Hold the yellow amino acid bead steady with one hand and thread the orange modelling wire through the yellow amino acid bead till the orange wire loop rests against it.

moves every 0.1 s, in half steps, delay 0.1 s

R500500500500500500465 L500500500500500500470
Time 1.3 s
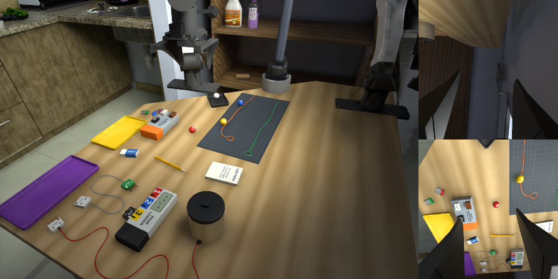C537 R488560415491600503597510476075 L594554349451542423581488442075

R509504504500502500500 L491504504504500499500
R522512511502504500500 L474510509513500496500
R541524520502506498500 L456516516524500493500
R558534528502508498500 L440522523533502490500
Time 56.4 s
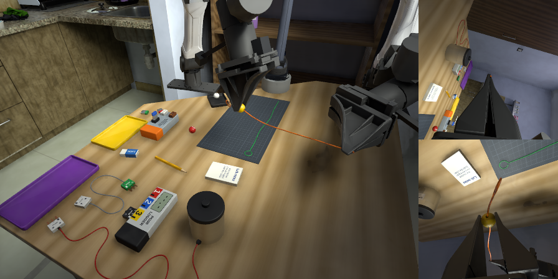C537 R513566367526592469564508577019 L550556326412512454490401492000

hold
hold
hold
hold
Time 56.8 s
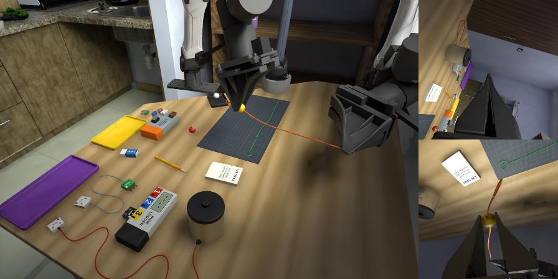C537 R513566367526592470564508577019 L550556326412512454490401492000

hold
hold
hold
hold
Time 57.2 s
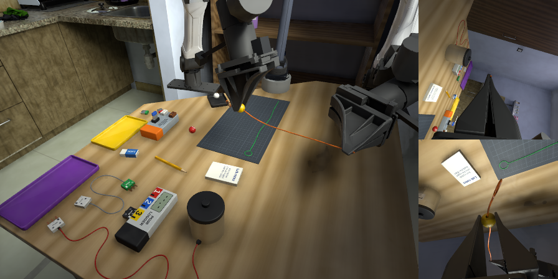C537 R513566367526592470564508577019 L550556326412512454490401492000

hold
hold
hold
hold
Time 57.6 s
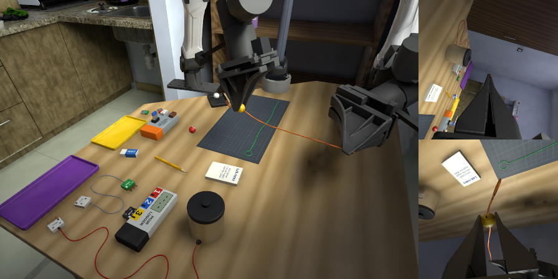C537 R513566367526592470564508577019 L550556326412512454490401492000

hold
hold
hold
hold
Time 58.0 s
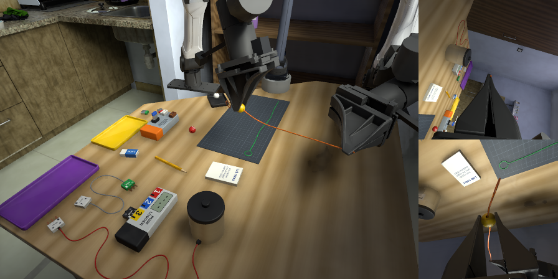C537 R513566367526592470564508577019 L550556326412512454490401492000

hold
R502500498500500500500
hold
hold
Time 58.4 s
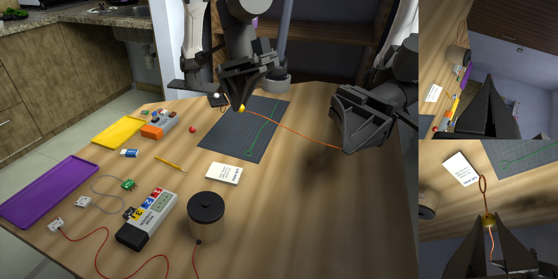C537 R513566367525592470564508576019 L550556326412512454490401492000

hold
hold
hold
hold
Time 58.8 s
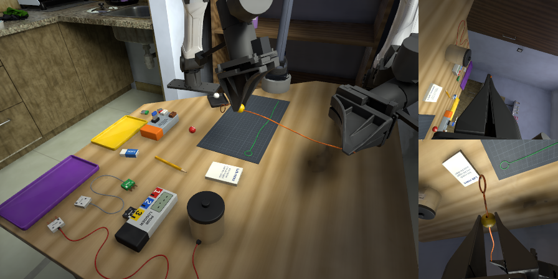C537 R513566367525592470564508576019 L550556326412512454490401492000

hold
R503504507 L500502508505500495500
R504508513500502498500 L499508516511498488500
R504512523499506496500 L499518524516498479500
R505514527499508496500 L500524531520496473500
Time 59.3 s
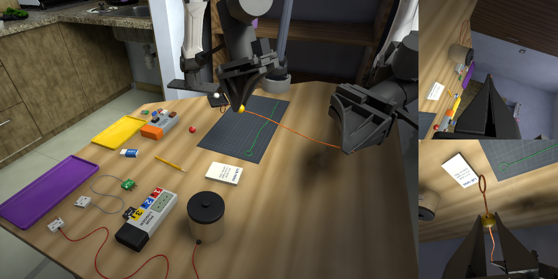C537 R513567368525592470564508576019 L550557328413517454487401489000

R506514530499508496500 L501526537522496470500
R508512532499508494500 L500526539522496470500
R508512532497508493500 L500526539522498470500
R508512532497510495500 L500526539522498470500
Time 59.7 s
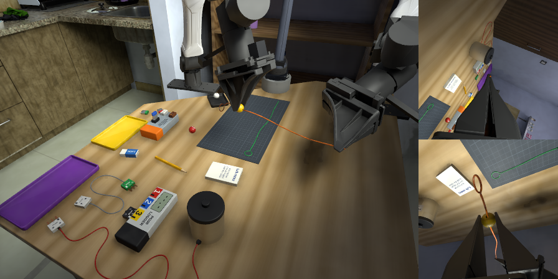C537 R513570374526591468569506573019 L550562334419539455470408475000

R509514535497510495500 L500526541523498468500
R509512535497508493500 L500526541523496468500
R510512533497508493500 L502526541523496468500
R508512530497508495500 L504526540523496468500
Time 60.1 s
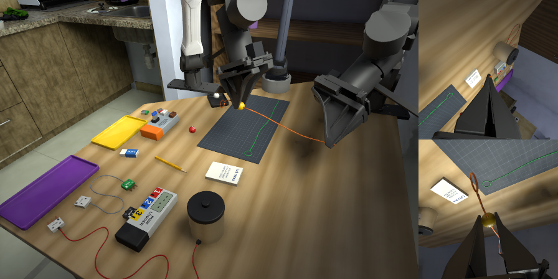C537 R515573381527590466573504568019 L550566341430560461453421461000

R508514530497510495500 L506528540525496468500
R504514531497510495500 L508528540525496468500
R504514531499510496500 L508528540523496466500
R504514529499508496500 L509526538523496466500
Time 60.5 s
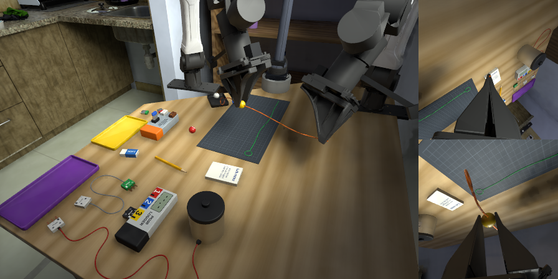C537 R516575387527589463577503564019 L551571348445578470440438449000

R504514529497508495500 L509526538523496468500
R504516531497510495500 L506526540523496468500
R505516534499510496500 L506526540523496468500
R505516534499510496500 L507524538523496468500
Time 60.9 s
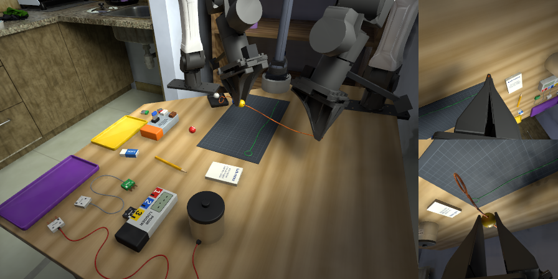C537 R516578393528588461580501560019 L551576356463591482431460440000

R506514532497508495500 L506524540523496468500
R506514530497508495500 L508524540523496468500
R505512525497508495500 L507520534520496471500
R504508519496508497500 L505514525515496476500
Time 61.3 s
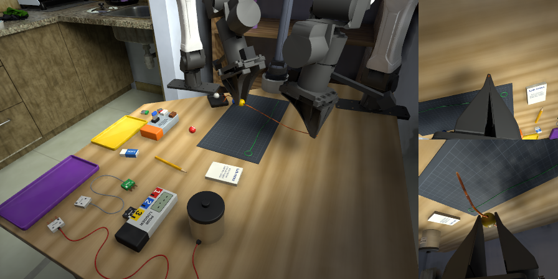C537 R517582400528587460583499555019 L552581363482598496427484434000

R502504509
L505502507504498493500
hold
hold
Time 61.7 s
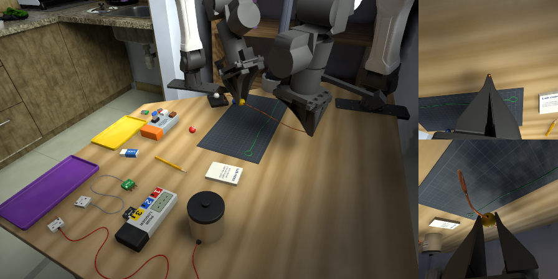C537 R518583404527587459585498553019 L552582367491600503427495432000

hold
hold
hold
hold
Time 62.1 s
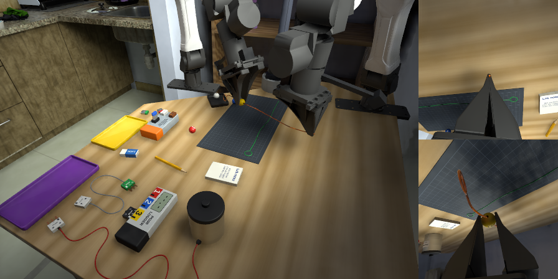C537 R518583404528587459585498553019 L552582367492600503427496432000

hold
hold
hold
hold
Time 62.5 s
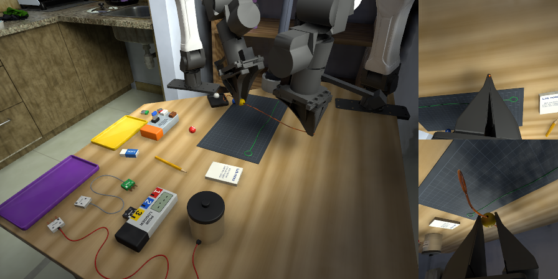C537 R518583404528587459585498553019 L552582367492600503427496432000

hold
hold
hold
hold
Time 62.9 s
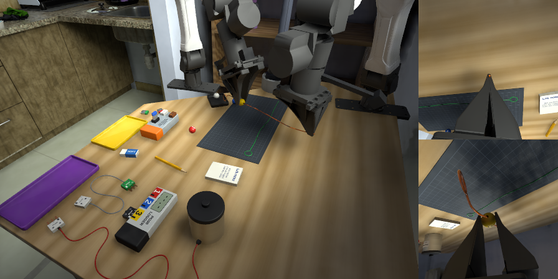C537 R518583404528587459585498553019 L552582367492600503427496432000

hold
hold
hold
hold
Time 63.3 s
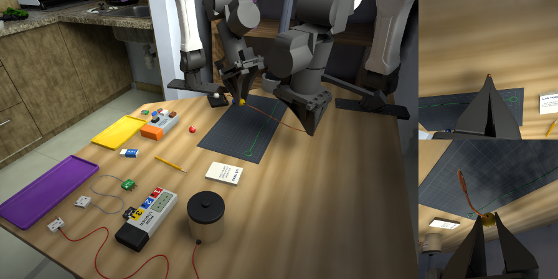C537 R518583404528587459585498553019 L552582367492600503427496432000

hold
hold
hold
hold
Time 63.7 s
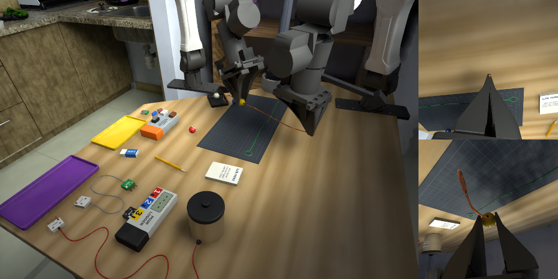C537 R518583404528587459585498553019 L552582367492600503427496432000

hold
hold
hold
hold
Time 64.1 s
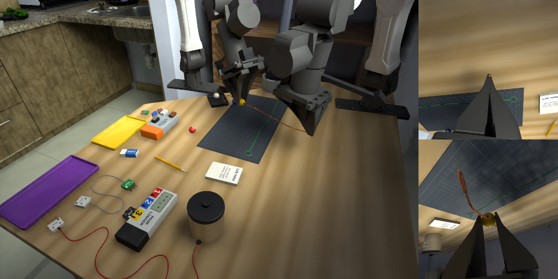C537 R518583404527587459585498553019 L552582367492600503427496432000

hold
hold
R501496494493492496500 L505502497
R501496494489482494500 L507504495
R503496496487476491500 L509502496
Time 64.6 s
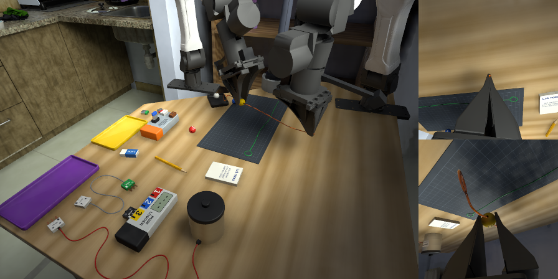C537 R518583404529586458584498554019 L552582366492600503427496432000

R503496496487476491500 L509502496
R503496496491484494500
hold
hold
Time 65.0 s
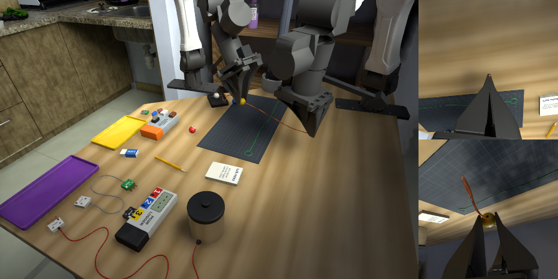C537 R518583403539582458575498566019 L553583366492600503427496432000

hold
hold
hold
hold
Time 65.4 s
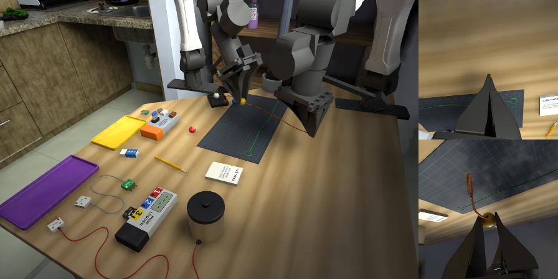C537 R518583403539582458575498566019 L553583366492600503427496432000

hold
hold
hold
hold
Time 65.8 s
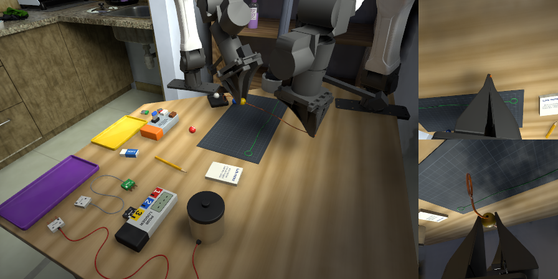C537 R518583403539582458575498566019 L553583366492600503427496432000

hold
hold
hold
hold
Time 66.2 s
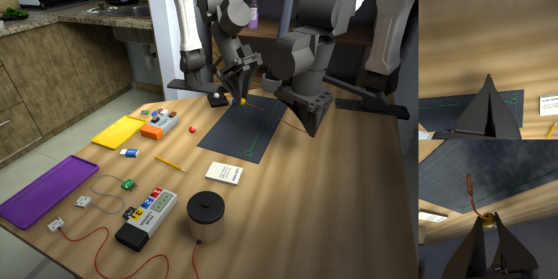C537 R518583403539582458575498566019 L553583366492600503427496432000

hold
hold
hold
hold
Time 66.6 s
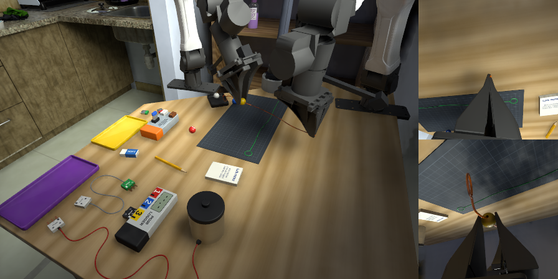C537 R518583403539582458575498566019 L553583366492600503427496432000

hold
hold
hold
hold
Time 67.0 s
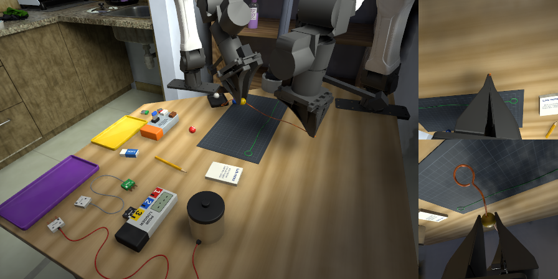C537 R518583403539582457575498566019 L553583366492600503427496432000

hold
hold
hold
hold
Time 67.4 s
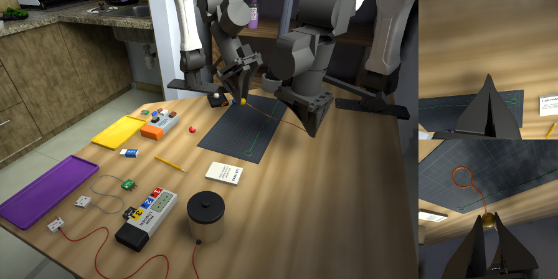C537 R518583403539582457575498566019 L553583366492600503427496432000

hold
hold
R500498498498498500500
hold
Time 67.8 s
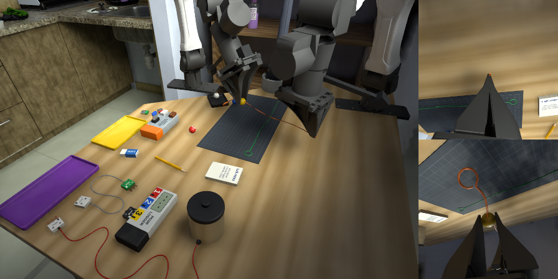C537 R518583403539582458575498566019 L553583365492600502427496432000

hold
hold
hold
hold
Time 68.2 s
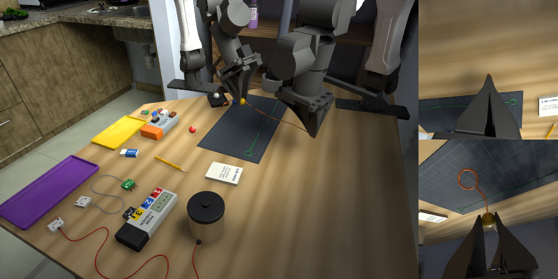C537 R518583404539582458575498567019 L553583365492600502427496432000

hold
hold
hold
hold
hold
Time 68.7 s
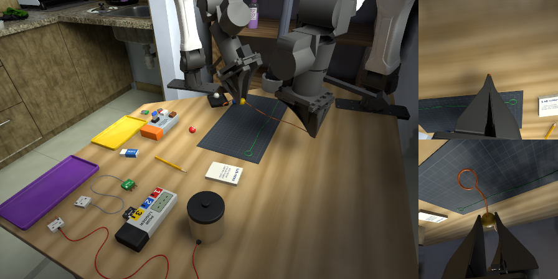C537 R518583404539582458575498567019 L553583365492600502427496432000

hold
hold
hold
hold
